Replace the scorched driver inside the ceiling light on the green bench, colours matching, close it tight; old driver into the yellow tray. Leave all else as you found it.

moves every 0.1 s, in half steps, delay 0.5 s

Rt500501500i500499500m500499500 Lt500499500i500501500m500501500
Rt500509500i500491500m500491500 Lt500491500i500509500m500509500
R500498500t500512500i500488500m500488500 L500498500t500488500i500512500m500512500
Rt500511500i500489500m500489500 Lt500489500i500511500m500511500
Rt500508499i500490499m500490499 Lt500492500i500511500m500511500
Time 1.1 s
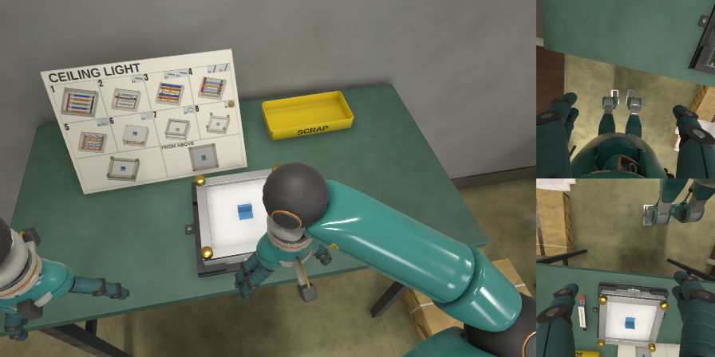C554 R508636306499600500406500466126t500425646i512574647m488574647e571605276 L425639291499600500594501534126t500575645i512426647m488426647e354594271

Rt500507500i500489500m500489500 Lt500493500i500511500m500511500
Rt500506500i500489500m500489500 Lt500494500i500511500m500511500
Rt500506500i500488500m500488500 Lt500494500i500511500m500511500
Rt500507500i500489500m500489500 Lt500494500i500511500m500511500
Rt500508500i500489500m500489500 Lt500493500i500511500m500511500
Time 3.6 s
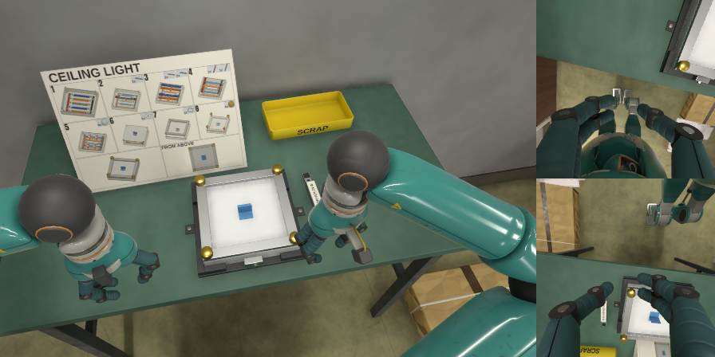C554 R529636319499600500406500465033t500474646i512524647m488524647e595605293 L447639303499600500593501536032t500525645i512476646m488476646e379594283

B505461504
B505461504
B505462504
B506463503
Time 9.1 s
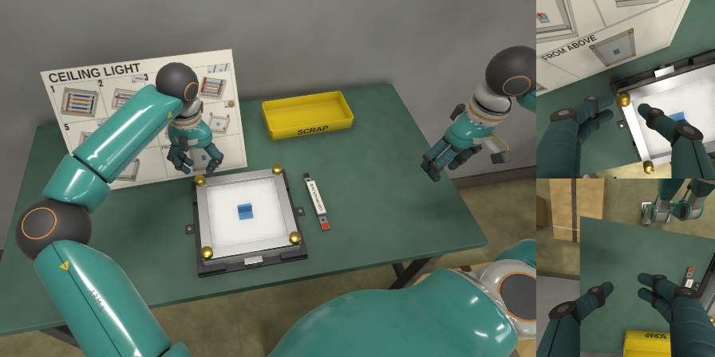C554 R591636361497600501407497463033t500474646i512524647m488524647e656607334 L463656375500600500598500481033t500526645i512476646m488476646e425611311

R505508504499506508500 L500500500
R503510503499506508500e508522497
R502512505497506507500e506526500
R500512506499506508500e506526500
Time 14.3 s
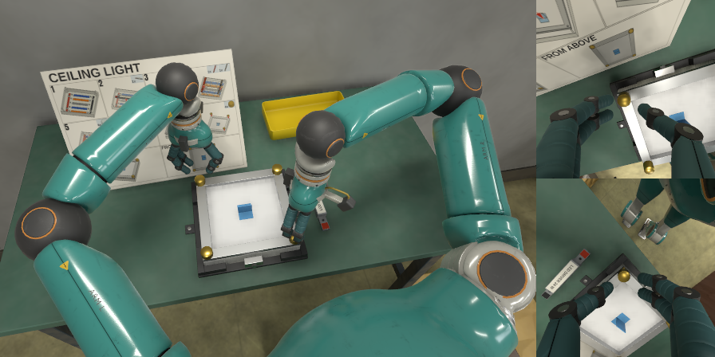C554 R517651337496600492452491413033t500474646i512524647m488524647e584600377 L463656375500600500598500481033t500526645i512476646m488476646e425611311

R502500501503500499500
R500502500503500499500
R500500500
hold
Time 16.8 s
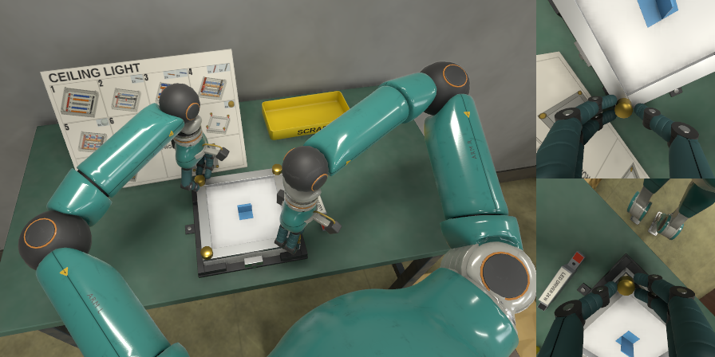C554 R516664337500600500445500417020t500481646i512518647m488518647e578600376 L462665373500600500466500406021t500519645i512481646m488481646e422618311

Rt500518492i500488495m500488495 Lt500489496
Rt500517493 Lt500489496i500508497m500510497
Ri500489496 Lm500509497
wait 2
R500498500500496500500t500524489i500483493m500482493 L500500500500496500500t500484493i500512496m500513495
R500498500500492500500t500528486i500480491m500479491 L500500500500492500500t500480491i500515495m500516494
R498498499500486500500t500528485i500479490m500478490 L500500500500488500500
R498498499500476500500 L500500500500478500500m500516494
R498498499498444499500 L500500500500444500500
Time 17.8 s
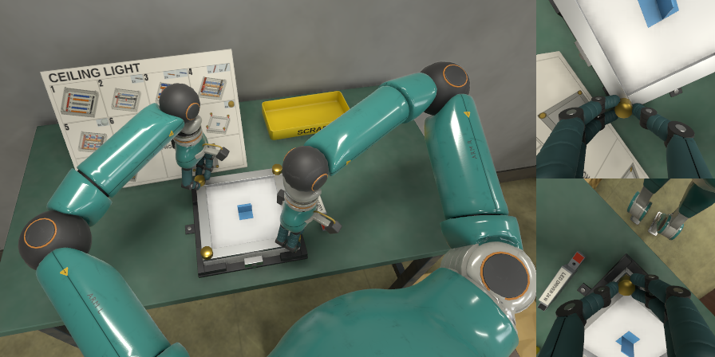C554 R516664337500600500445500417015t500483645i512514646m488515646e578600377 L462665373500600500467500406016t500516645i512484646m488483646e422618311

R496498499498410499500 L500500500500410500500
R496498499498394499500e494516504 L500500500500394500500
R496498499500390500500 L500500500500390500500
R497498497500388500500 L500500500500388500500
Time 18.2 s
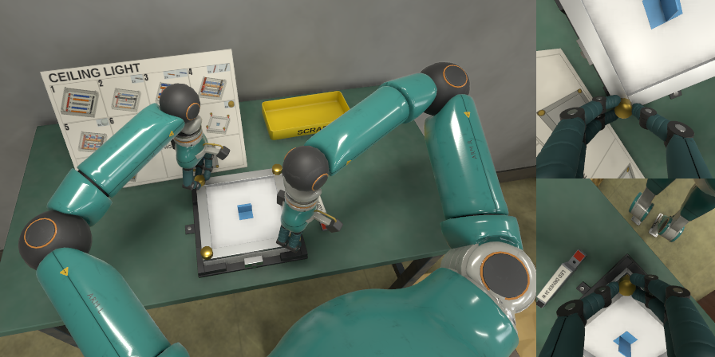C554 R516664337500600500450500413014t500484645i512514646m488515646e578600377 L462666373500600500472500404014t500516645i512486646m488483646e422618311

R497498497498390499500 L500500500500390500500t500479490i500515494m500517494
R497498497498388499500 L498500499500390500500t500476488i500517493m500519492e500490500
R498498495498388499500 L498500499500390500500t500474486i500519491m500521491
R498498495498390499500e491514501 L498500499498390499500t500473485i500520491m500522490
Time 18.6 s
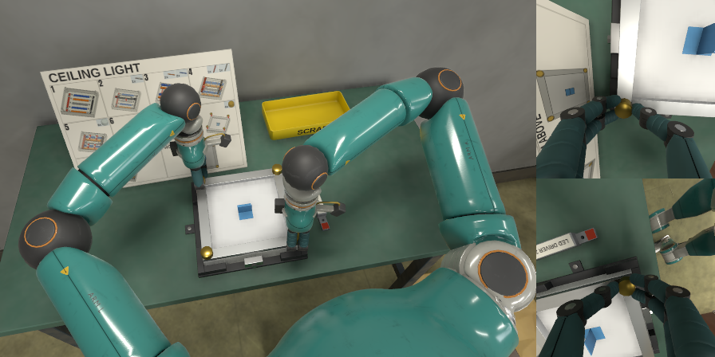C554 R516664337500600500505500400014t500484645i512514646m488515646e578604378 L463666373500600500529500404014t500516645i512486646m488483646e422618311

R498498495498388499500 L498500499499390497500
R498498493500390500500 L499500497500390500500e500486496
R498498493500388500500 L499500497500390500500
R500498494499388497500 L499500497500390500500
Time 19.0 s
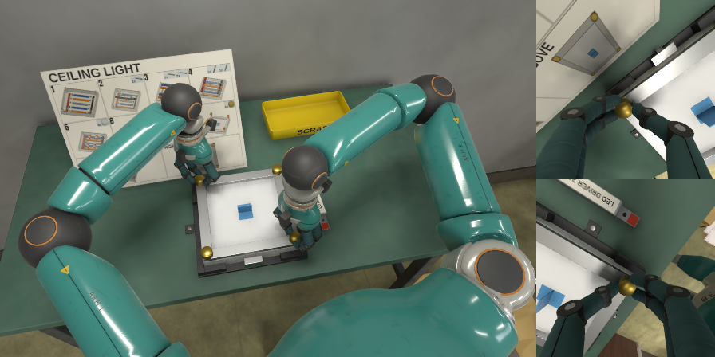C554 R515664337500600500577500437013t500484645i512514646m488515646e576609379 L463666373500600500590500457014t500516645i512486646m488484646e423616311

R500498494499390497500 L499498497500390500500
R500498496498390499500 L500498496499390497500
R501496496498390499500e497518503 L500500496499390497500
R501498496498390499500e500496500 L501500496500392500500e501488498
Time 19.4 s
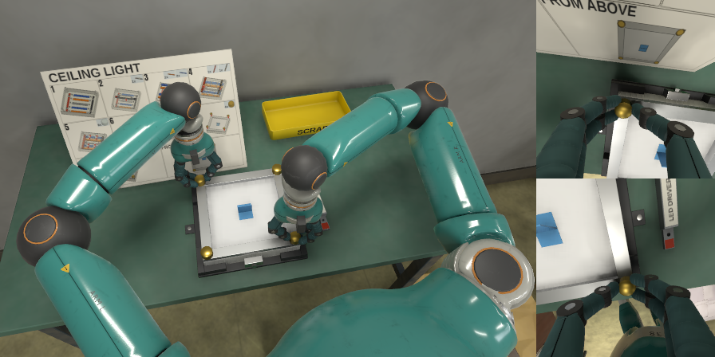C554 R515664337500600500599500514013t500484645i512514646m488515646e575613380 L463666374500600500593500538013t500515645i512486646m488484646e423615311

R501498496498388499500e503490499 L501498496500390500500
R501498496500390500500 L501498496500390500500
R501498498500390500500e499508502 L501498496499390497500
R501498498498390499500t500526486m500476489e506490500 L503498497501390498500
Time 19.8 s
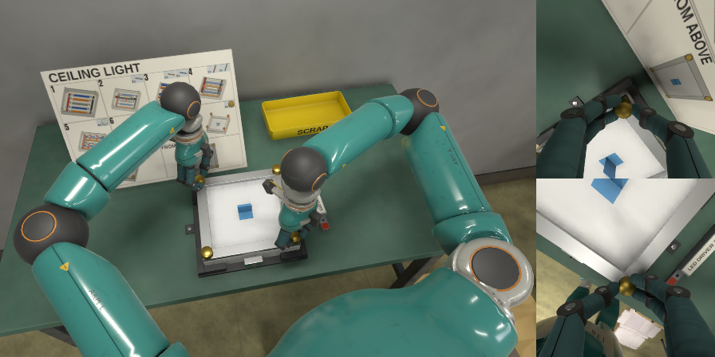C554 R515664337500600500557500582013t500484645i512514646m488515646e573618381 L462666374500600500534500594013t500515645i512486646m488484646e423613310

R500496500499390497500 L503498497500390500500
R500498500499388497500e496508500 L503498499500390500500
R500498500498390499500e503492499 L503498499501392498500
R500498500498390499500e504490500 L503498499501390498500
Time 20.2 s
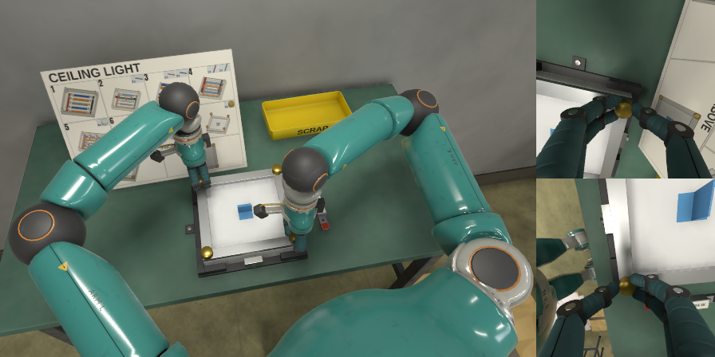C554 R516664336500600500478500598013t500484645i512514646m488515646e573619381 L462666374499600500455500589013t500515645i512486646m488484646e423611310

R497498501498396499500 L503498499501396498500
R497498501498424499500 L502498501500424500500
R498498499500456500500t500521491i500485494m500482493 L502498501500456500500t500479490i500515494m500517494
R498498499500472500500t500508497i500495498m500494498 L502498501500474500500t500493497i500505498m500506498
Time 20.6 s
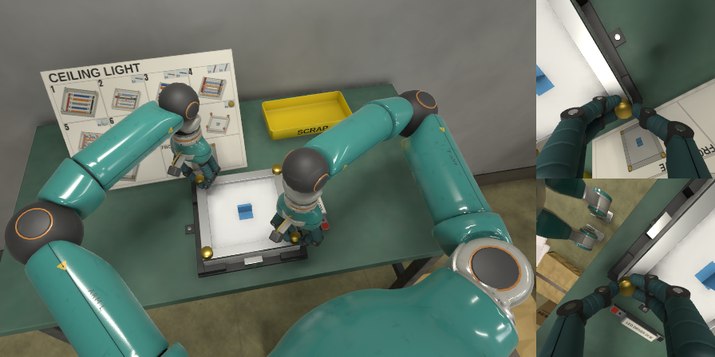C554 R516664336501600500413500550013t500484645i512514646m488515646e573619381 L462666373499600500404499527013t500515645i512486646m488484646e423609309

R498498499500482500500t500499500i500501500m500501500 L501498503501482498500t500501500i500499500m500499500
R498496499500498500500t500499499i500502500m500503500 L501498503500498500500t500502500i500498500m500498500
R498496499500512500500t500498499i500503500m500504500e501486498 L500496500500512500500t500502500i500497500m500497500
R500496500500522500500t500498500i500504500m500505500 L500496500500522500500t500503500i500496500m500496500
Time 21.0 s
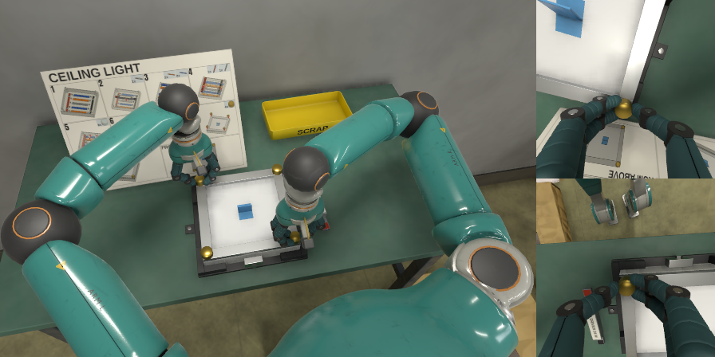C554 R516664337500600500402500480013t500484645i512513646m488515646e574620381 L462665373500600500410500457013t500515645i512486646m488484646e423608309

R500496500500532500500t500495500i500507500m500506500 L499496502500532500500t500505500i500493500m500494500
R501498498500562500500 L499500502500562500500t500505500m500496500
R501500498500594500500t500497500 L500500500500592500500m500498500
R500500500502608501500e505478498 L500500500502608501500e498504499
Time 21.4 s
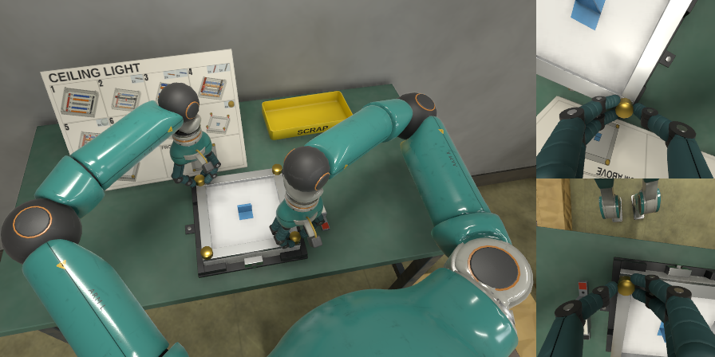C554 R516664337500600500405500467018t500481645i512515646m488516647e573621381 L462665373500600499416500446018t500518645i512484646m488482646e424607309

R500500500502610501500i500501500 L500500500502610501500
R501500498502610501500 L500500500500610500500
R500500500502608501500e506474496 L499500502499608502500
R498500499501608503500 L501502503499610502500
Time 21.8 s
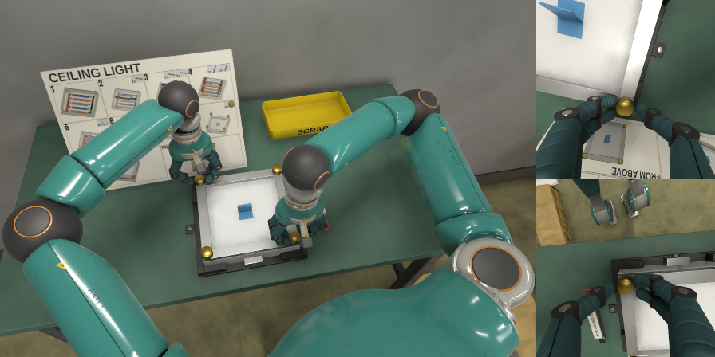C554 R516663336500600500400500495028t500476645i512521646m488522646e574618381 L462665373500600500404500472028t500523645i512479646m488477646e423608309

R498500499501612503500 L502500501500612500500
R500500500500610500500e506478496 L502500501500610500500
R499500502500610500500 L500500500502610501500
R498500499502610501500 L503500499502608501500
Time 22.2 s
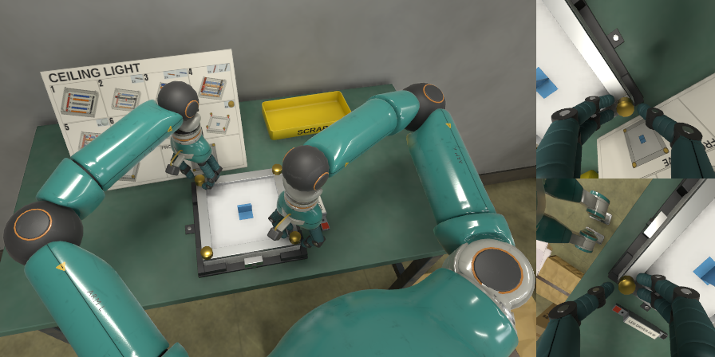C554 R516663336501600500436500577031t500475645i512523646m488523647e575612380 L462665373500600500419500559031t500525645i512477646m488477646e423610309

R498500499502612501500e505474493 L501500498500610500500e497502501
R500500500502610501500 L500500500500610500500
R499500502502608501500 L500500500500610500500
R499500502502610501500 L503502499500610500500
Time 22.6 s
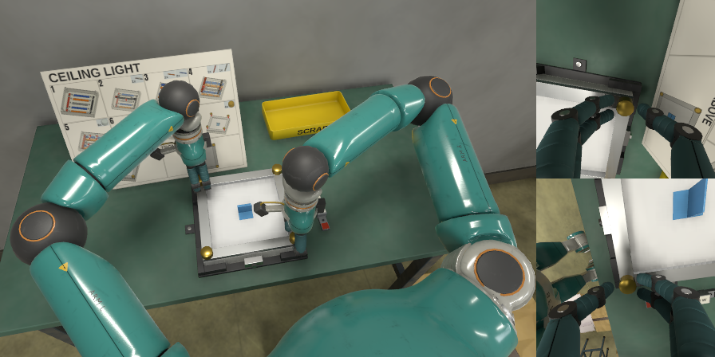C554 R515663336500600500513500599031t500475645i512523646m488523647e576607379 L462665374500600500489500599031t500525645i512477646m488477646e423612310

R499500502502610501500e504474491 L501500498502610501500
R501500503502610501500 L501500498502610501500
R499498502501610503500 L501500498500608500500
R502500501502612501500e506472489 L500500500500612500500
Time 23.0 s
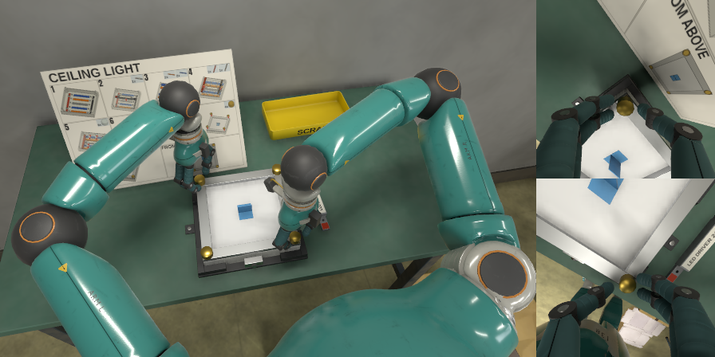C554 R515663336500600500576500566031t500475645i512523646m488523647e577603378 L462664374500600500557500582031t500525645i512477646m488477646e423613310

R502500501502610501500 L498500499500610500500
R500500500502610501500 L499500497500610500500e501500503
R502500501502610501500 L499500497502610501500
R502500501502608501500 L498500499502610501500
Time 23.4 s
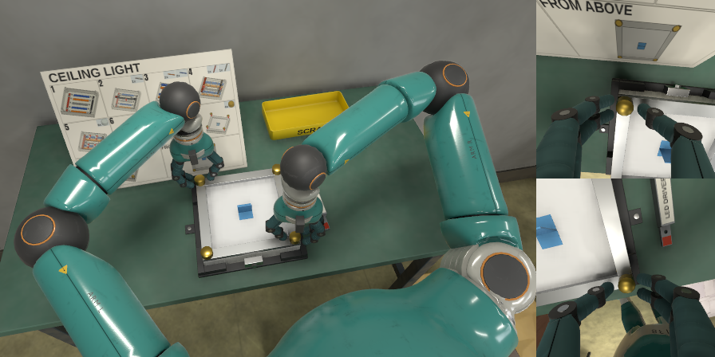C554 R515663336500600500599499490031t500475645i512523646m488523647e578598376 L463665373500600500599500514031t500525645i512477646m488477646e423615310

R502500501502608501500t500504500i500497500m500496500e505472487 L498500499499610502500t500496500i500503500m500504500
R502502501502612501500m500495500 L500502500499610502500t500495500i500504500m500505500
R502504501502604501500t500504500i500496500 L500504500500604500500t500495500
R500504500500570500500t500504500i500496500m500495500 L500506500500572500500t500495500i500504500m500505500
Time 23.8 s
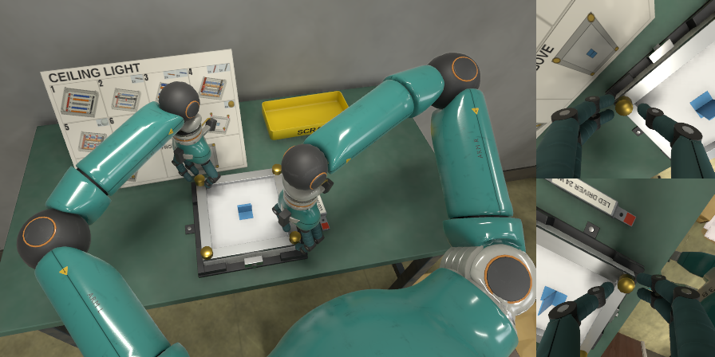C554 R515663337500600500550500413031t500475645i512523646m488523647e579592373 L463665373500600500570499428031t500525645i512477646m488477646e422617310

R500504500499538502500t500504500m500495500 L500504500500536500500t500495500i500504500m500505500
R500502500500518500500t500504500i500496500m500495500 L500502500500518500500t500495500i500504500m500499500
R503500499500510500500t500499500i500496501m500498500 L500500500500510500500t500499500i500504500
Rm500500499 Lt500494498i500503499m500505499
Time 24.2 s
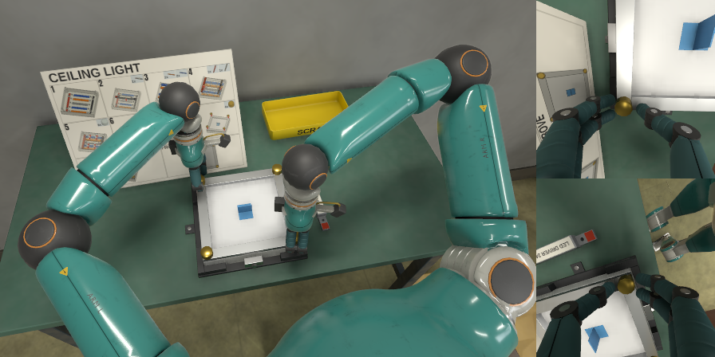C554 R516664337500600500471500404025t500479645i512521646m488520647e579587370 L462665373500600500495500400024t500521645i512479646m488480646e422618311

R500500500t500506498i500498499m500495498 L500502500500502500500t500484493i500511496m500514496
Rt500516495i500491496m500488496 Lt500479490i500516494m500517494
Rt500520492i500488494m500484494 Li500515494
R500500500t500519492i500487495m500484494 Lt500481491
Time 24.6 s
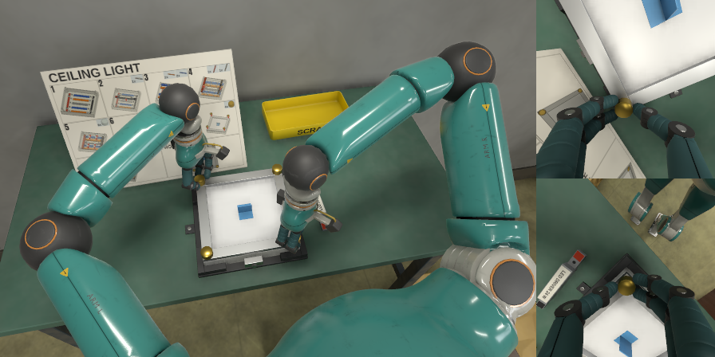C554 R516664337500600500446500416019t500481646i512517646m488517647e579586370 L462665373500600500468500405018t500517646i512482647m488482647e422619311

R500500500500496500500t500517493i500489496m500485495 L500500500500496500500t500484493i500512496m500513496
R500500500500492500500t500515494i500491497m500486495 L500500500500492500500t500485494i500511496m500512496
R500500500500486500500i500492497m500487495 L500500500500486500500t500486494i500510496m500511496
R500500500500476500500t500514494 L500500500500476500500t500487495i500509497
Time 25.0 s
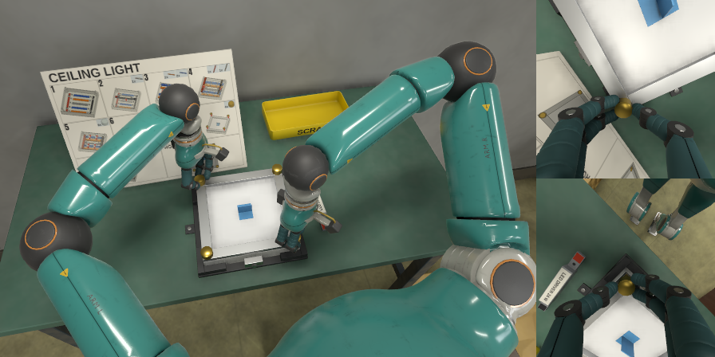C554 R516664337500600500445500417015t500483645i512514646m488516646e579586370 L462666373500600500466500406014t500515645i512484646m488484646e422619311

R498500499500444500500i500492497e499508504 L502500501500444500500t500488495m500510497
R498500499498410499500 L502500501498410499500e501488498
R498500499498394499500m500488495 L502500501498394499500i500508497
R496500499498390499500t500515494m500487495 L502500501500390500500t500489496
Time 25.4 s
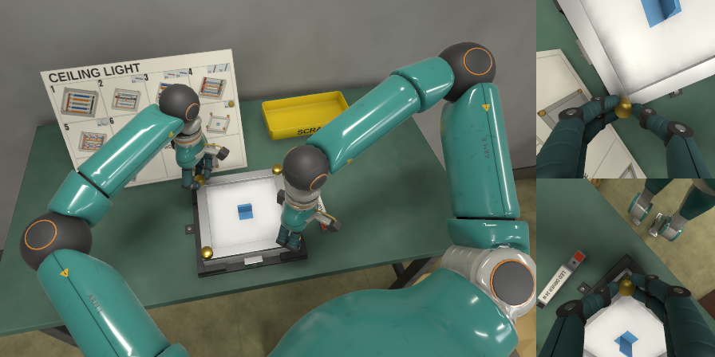C554 R516664337500600500448500414015t500483645i512514646m488515646e579586370 L462665373500600500470500405015t500516645i512484646m488484646e422619311

R496500499498390499500i500491497e494522511 L500500500500390500500
R497500497498390499500t500516493 L500500500500390500500m500509497
R497500497500388500500 L500500500500388500500
R497500497498390499500 L500500500501390498500
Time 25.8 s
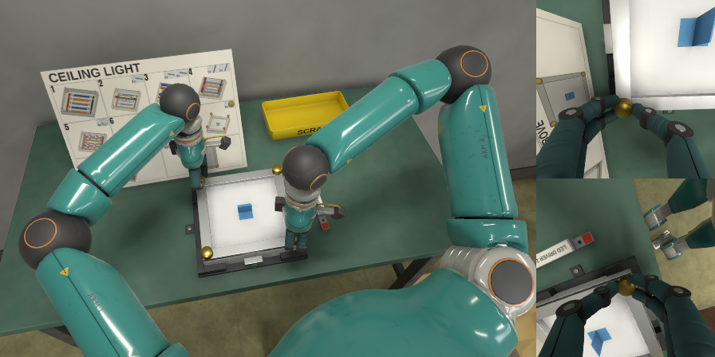C554 R516664337500600500506500400015t500483645i512514646m488515646e579590372 L462665373500600499530500405015t500516645i512484646m488484647e422617311

R498500495498390499500e495518507 L500500500501390498500
R500500496498390499500 L500500500500392500500t500487495i500509497m500510497
R500498496498388499500 L498500499500390500500t500485494i500510497m500511496
R500500496498390499500 L498500499500390500500t500484493i500511496m500512495e503486499
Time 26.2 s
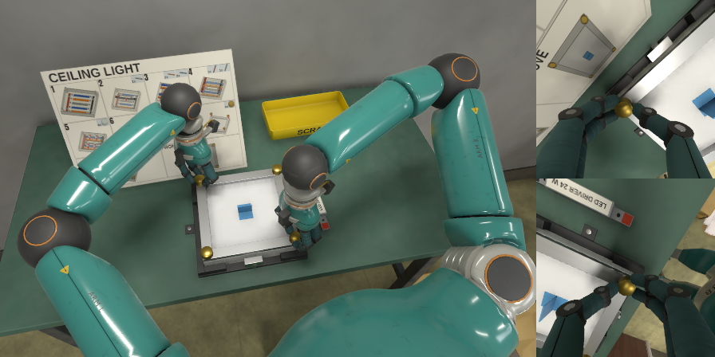C554 R515664337500600500578500437015t500483645i512514646m488515646e578595375 L463665373500600500591500458015t500516645i512484646m488484647e423616311

R500500494500390500500e493520506 L498500499498390499500
R502498494500390500500 L498500499498390499500m500512496
R501500496499390497500 L498500499500390500500
R501500496499390497500t500514494m500486494e494518504 L499500497500388500500
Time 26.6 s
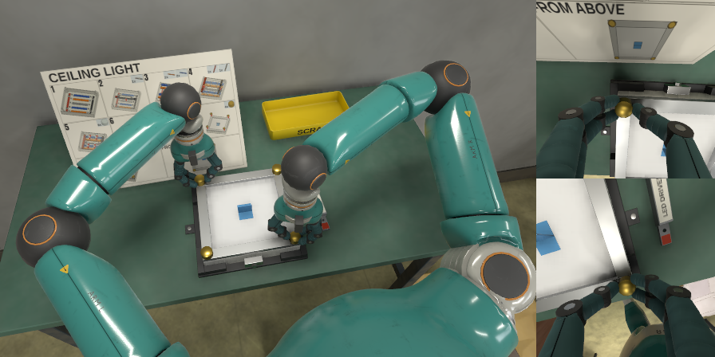C554 R515664337500600500600500504015t500483645i512515646m488515646e578599376 L463665374500600500596500528015t500516645i512484646m488484646e423616310

R501498496498390499500 L499500497500390500500
R503498497498390499500 L499500497500390500500
R501500498498390499500 L499500497500390500500
R501500498499390497500e496518505 L499498497501390498500
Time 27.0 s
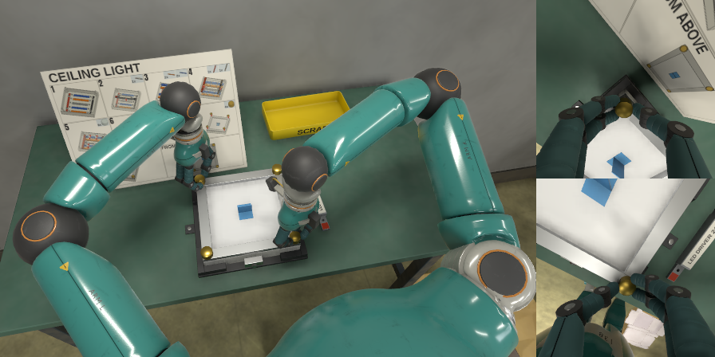C554 R515664336500600500565500576015t500483645i512515646m488516647e577604378 L462665374500600500545500590015t500516645i512484646m488484646e423613310

R501498498499390497500 L499500497501392498500
R501498498498390499500 L501500498498392499500
R500498500498390499500e498522506 L501500498498390499500t500486494i500508497m500510496e503482497
R500500500498390499500 L501498496500390500500t500488495i500507498m500509497
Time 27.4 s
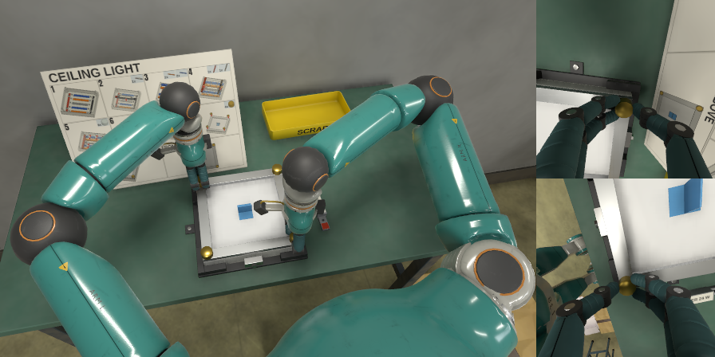C554 R515664336500600500488500599015t500484645i512515646m488516646e576609379 L462665374500600500464500593015t500516645i512484646m488484646e423612310

R500500500498392499500e497520503 L501498496500392500500t500486494i500509497m500510496
R498498499498396499500 L501500498501396498500t500488495i500507498m500509497
R498498499500424500500 L501498498501424498500t500486494i500509497m500510496
R498498499500456500500t500511496i500494498m500489496 L501500498500456500500t500489495i500507497m500508497
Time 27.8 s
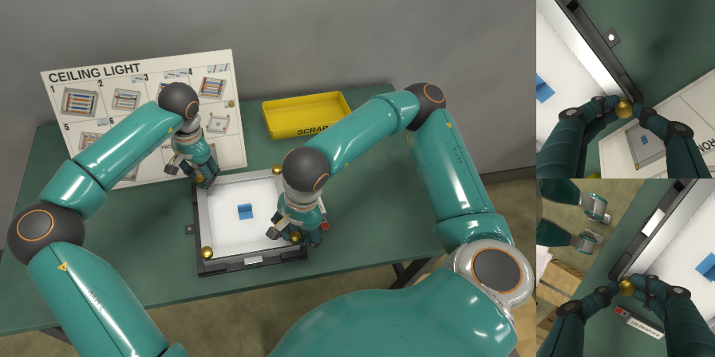C554 R516664336500600500418500558015t500483645i512514646m488516646e575614380 L462665374500600500407500537015t500516645i512484646m488484646e423611309

R498498499500474500500t500504499i500498499m500496499 L502500501500474500500t500496499i500503499m500503499
R498498499500482500500t500499500i500501500m500501500 L502498501500482500500t500501500i500499500m500499500
R498498499500496500500t500499500i500502500m500502500 L500498500500496500500t500502500i500498500m500498500
R500498500500512500500t500498499i500504500m500504500e503490499 L500498500500512500500t500503500i500496500m500497500
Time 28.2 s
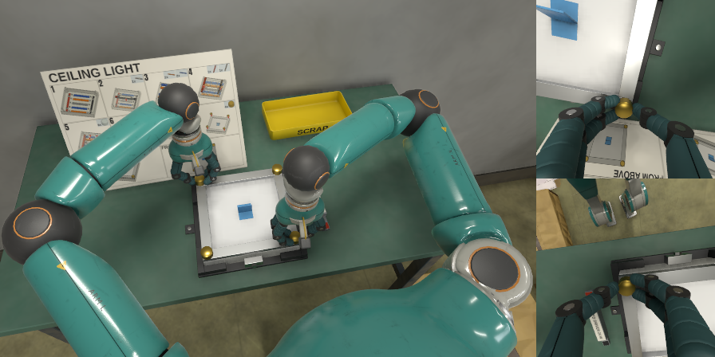C554 R516664337500600500402500480015t500483645i512514646m488515646e574619381 L462665373500600500410500457015t500516645i512484646m488484646e423608308

R500496500500522500500t500497499i500505500m500505500 L500496500500522500500t500504500i500496500m500496500
R500496500500532500500t500495499i500507500m500506500 L500496500500532500500t500506500i500495500m500494500
R501498498502562501500t500497500 L498500499500562500500t500504500m500496500
R501500498502594501500 L499500502500592500500
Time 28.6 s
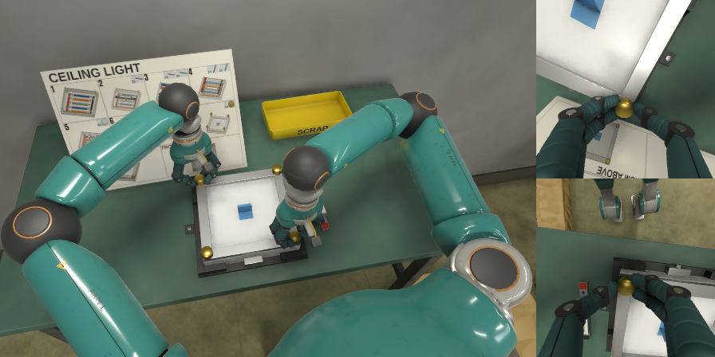C554 R516664337500600500406500467019t500480646i512515646m488516646e574620381 L462665373500600500416500445019t500518646i512483646m488482647e423607309

R499500497502606501500e505476498 L499500502500606500500
R500500500500610500500 L499500502499610502500
R500500500501610503500i500501500 L502500501502610501500
R500500500502610501500e508474497 L502500501500610500500
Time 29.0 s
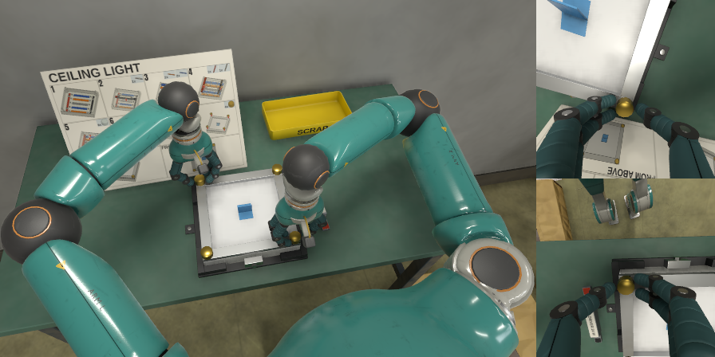C554 R516663336500600500401500487027t500477645i512520646m488521646e574618381 L462665373500600500407500464028t500523646i512479646m488478647e423607309

R498500499502608501500 L500500500499608502500
R498500499501608503500 L502500501500608500500e503500503
R498500499501610503500 L502500501500610500500
R500500500500610500500e505474493 L502500501502610501500
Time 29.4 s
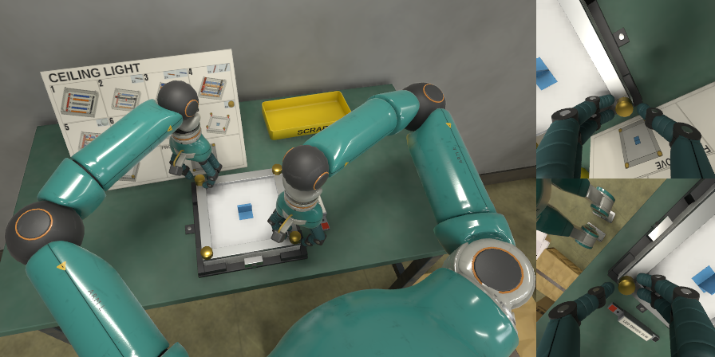C554 R516663336500600500422500562030t500476645i512523646m488523646e575614380 L462665373500600500409500541030t500524646i512477646m488477647e423610309

R500500500500610500500 L500502500502610501500
R497500501502612501500 L500500500500612500500
R499500502502610501500 L503500499500610500500
R499500502502608501500e505476493 L503500499500608500500
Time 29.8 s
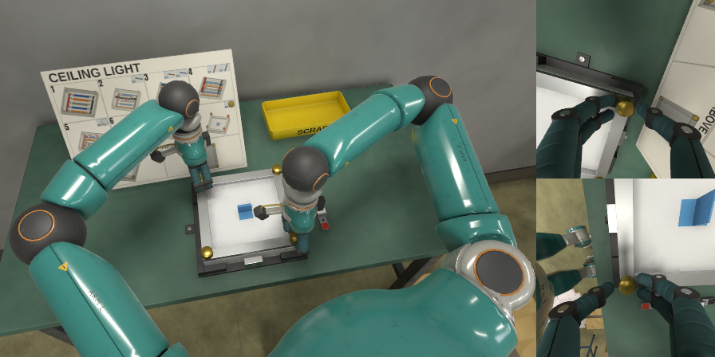C554 R515663336500600500492500600030t500476645i512523646m488523646e576609379 L462664374500600499468501595030t500524646i512477646m488477647e423611310

R500500500502610501500 L501500498502610501500
R500500500502608501500 L501500498502608501500
R501500503502610501500e505476491 L499500497500610500500
R501500503501610503500 L500500500500610500500
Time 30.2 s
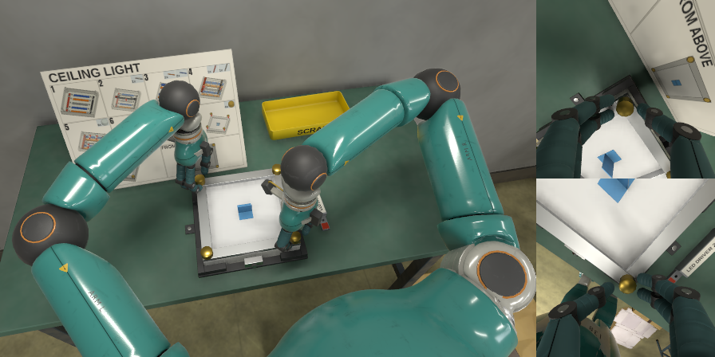C554 R515663336500600500576500565030t500476645i512523646m488523646e577603378 L463665374500600500557500582030t500524646i512477646m488477647e423614310

R499498502502612501500e506472489 L500500500500612500500
R500500500502610501500 L501500498500610500500
R500500500502608501500 L499500497502608501500e498500499
R502500501502608501500 L498500499502608501500
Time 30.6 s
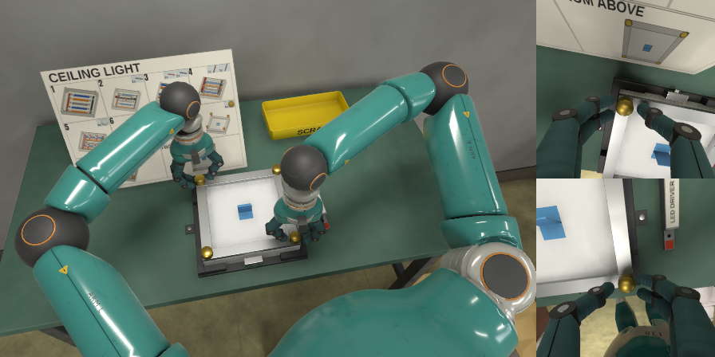C554 R515663336501600500600499500030t500476645i512523646m488523646e577599376 L463665373500600500597500524030t500524646i512477646m488477647e423615310

R502500501502610501500e505472487 L498500499500610500500
R502500501502610501500t500503500i500497500m500496500 L498502499499610502500t500495500i500503501m500504500
R502502501502610501500i500496500 L498502499500610500500t500494500i500504501m500505500
R502504501502604501500t500504500m500496500 L500504500500604500500t500494500i500505500m500505500
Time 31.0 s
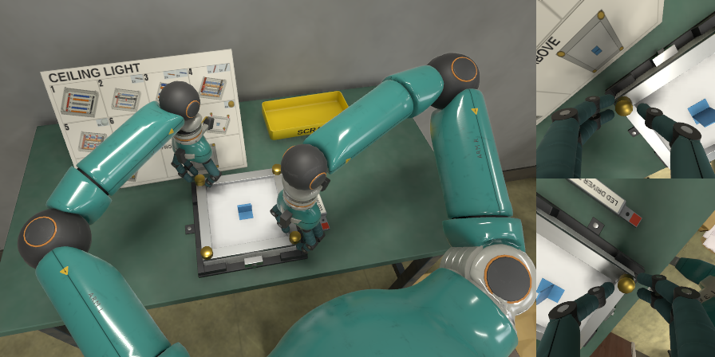C554 R515663337500600500559500420030t500476645i512523646m488523646e579593373 L463665373500600500577500436030t500524646i512477646m488477647e422617310

R502504501500572500500t500504500i500496500m500495500 L500504500500572500500t500494500i500506500m500505500
R500502500499536502500i500496500e502490494 L500504500500536500500t500494500i500506500m500505500
R500502500500516500500t500504500i500496500m500496500 L500502500500516500500t500499500i500506500m500499500
R501502498500510500500t500498500i500496500m500500501 L500502500500510500500t500496498i500503499m500503499
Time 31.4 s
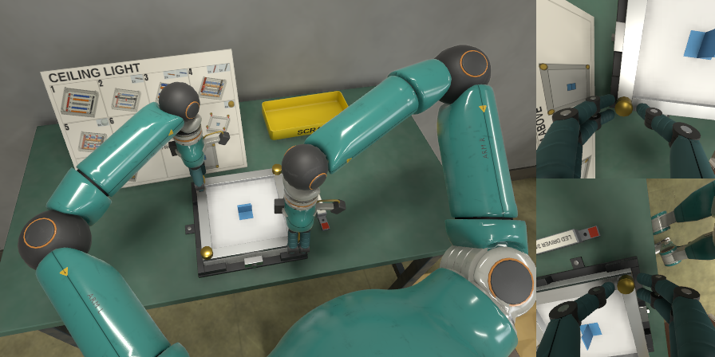C554 R515663337500600500491500400028t500477645i512522646m488522646e579588371 L462665373500600500515500401027t500522646i512478647m488478647e422618311

Ri500496500m500501500 L500502500500506500500t500489495i500507496m500508497
Ri500496500 Lt500483493i500511495m500512496
Rt500501500i500501500m500498499 Lt500485494
Rt500506499i500497499m500494499 Lt500489495i500508497m500508497
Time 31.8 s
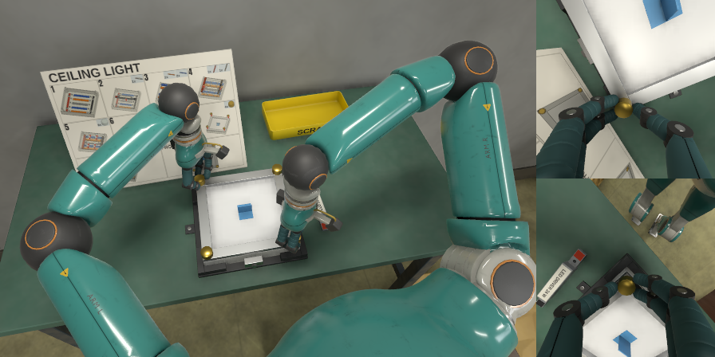C554 R516664337500600500448500415020t500481645i512518646m488518647e579585370 L462665373500600500470500405017t500517646i512483647m488483647e422619311

Rt500508498i500496498m500493498
R499500502500496500500i500495498 L500500500500496500500
R500500500500492500500t500507497i500494498m500493497 L500500500500492500500
R500498500500488500500t500509497i500493498m500491497 L500500500500486500500
R500498500500478500500t500510496 L502500501500476500500
R499500502500444500500i500492497m500491497 L502500501500444500500
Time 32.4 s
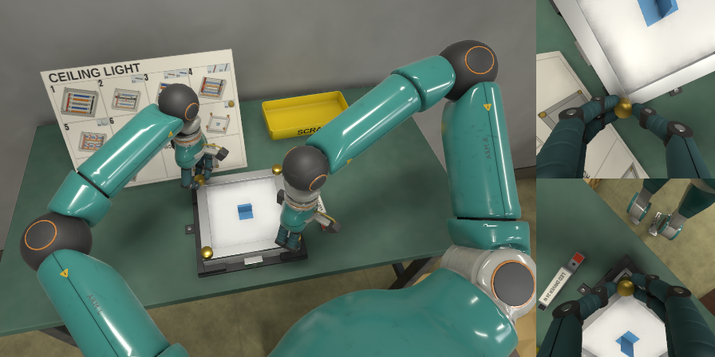C554 R516664337500600500445500416018t500481645i512515646m488516647e579585369 L462665373500600500466500406015t500516645i512483646m488483646e422619311

R499500502498408499500t500511496m500491497e500518511 L502500501500410500500e501490498
R498498499498392499500i500491497 L502500501500394500500
R498498499498392499500m500490497 L502500501500390500500
R498500499498390499500t500512496 L502500501500390500500
